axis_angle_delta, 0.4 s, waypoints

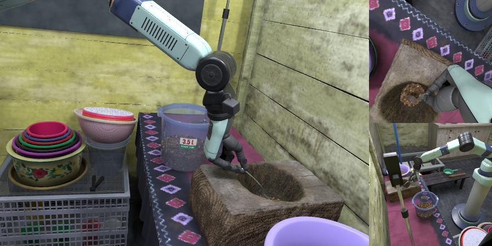R 754 -183 150, 78 -10 -62, -62 4 -78, 0, tips 16 41 124, 17 51 125, 7 45 63, -10 43 56, -22 42 51. Camera 451 -744 493, 24 90 -37, 97 -21 12

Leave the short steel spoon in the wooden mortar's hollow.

position: -0.1 0.0 -0.3; rotation: -0.17 -0.99 0.02 1.0; thumb: 0.5 3.1 -1.6; index: 0.6 -3.0 -1.6; middle: 0.0 0.0 0.0; ring: 0.0 0.0 0.0; little: 0.1 0.0 0.0
